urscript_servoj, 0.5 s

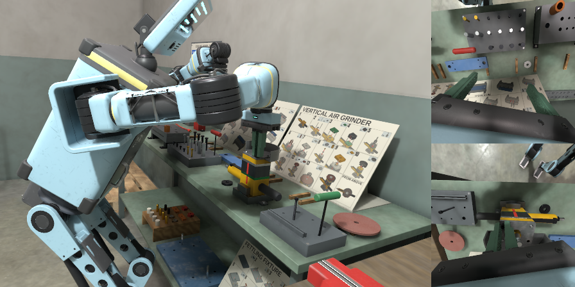R joints 131 30 -90 102 -79 96 -153, 489 -117 160, 2 -3 -100, -71 71 -3, 9. L joints 152 79 -88 122 -65 115 -119, 347 386 255, 2 1 -100, -21 98 0, 106. Torso joints 388. Base. Camera 379 -1048 407, -2 97 -24, 100 3 7
servoj([2.2925, 0.5262, -1.5635, 1.7716, -1.3783, 1.6694, -2.6725]) # right
rq_move(235) # right
servoj([2.6477, 1.3780, -1.5381, 2.1307, -1.1424, 2.0039, -2.0818]) # left
rq_move(10) # left
set_torso([0.388])
set_base([0.000, 0.000, 0.0000])

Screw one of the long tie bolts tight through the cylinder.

servoj([2.3012, 0.5247, -1.5704, 1.7664, -1.3659, 1.6633, -2.3703]) # right
rq_move(254) # right
